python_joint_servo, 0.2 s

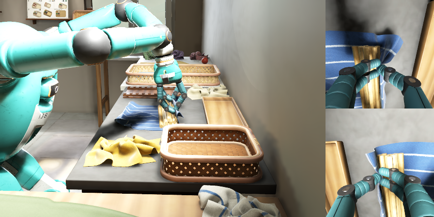R joints 124 55 -80 92 90 -84 -115, 597 -98 57, 20 0 -98, -98 0 -20, 0, tips 0 -5 143, 12 6 145, -12 7 145. L joints 142 50 -106 92 -76 68 66, 587 69 54, 20 0 -98, 98 -1 20, 0, tips 0 4 143, 12 -7 146, -12 -8 145. Torso joints 327. Base. Camera 609 -1269 391, -4 96 -27, 100 4 0
right.servo_j([2.165, 0.955, -1.396, 1.599, 1.564, -1.471, -2.005])
right.gripper.move(0.000)
right.move_thumb(0.000, -0.005, 0.143)
right.move_index(0.012, 0.006, 0.145)
right.move_middle(-0.012, 0.007, 0.145)
left.servo_j([2.478, 0.881, -1.849, 1.604, -1.328, 1.184, 1.152])
left.gripper.move(0.000)
left.move_thumb(0.000, 0.004, 0.143)
left.move_index(0.012, -0.007, 0.146)
left.move_middle(-0.012, -0.008, 0.145)
torso.move(0.327)
base.move(0.000, 0.000, 0.000)

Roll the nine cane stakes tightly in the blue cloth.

right.servo_j([2.162, 0.980, -1.397, 1.668, 1.529, -1.453, -1.956])
right.move_thumb(0.000, 0.005, 0.138)
right.move_index(0.012, -0.003, 0.141)
right.move_middle(-0.012, -0.003, 0.141)
left.servo_j([2.493, 0.902, -1.859, 1.672, -1.373, 1.152, 1.213])
left.move_thumb(0.000, -0.007, 0.137)
left.move_index(0.012, 0.005, 0.141)
left.move_middle(-0.012, 0.003, 0.140)
